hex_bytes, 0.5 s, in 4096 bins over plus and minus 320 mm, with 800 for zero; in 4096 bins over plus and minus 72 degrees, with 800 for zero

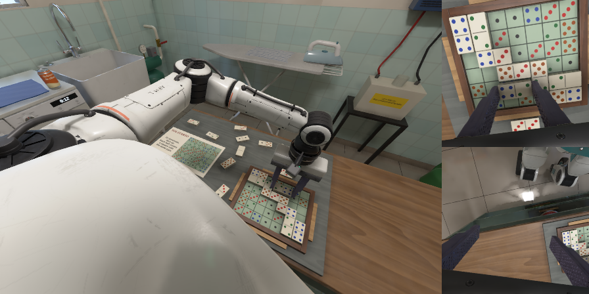R 313 265 -56, 0 100 0, -66 0 75, 128. L 210 487 277, 0 100 0, -88 0 48, 58. Base. Head 49 46. Camera 535, 0 72 69, 100 0 0

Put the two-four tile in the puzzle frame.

80080080080080080000080C7F98227417FF8016D3800800800800800
